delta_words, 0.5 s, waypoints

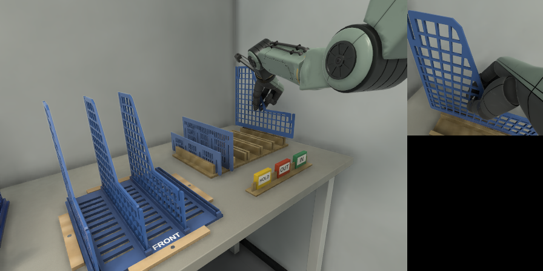R 207 183 896, -24 88 40, 80 -5 59, 0, tips 19 46 148, 31 64 150, 9 64 150, -13 49 70. Camera 325, -1 31 95, 100 5 0

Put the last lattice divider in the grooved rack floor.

R up 9 tipaway 0t501510497i499496499m499496498r500503497
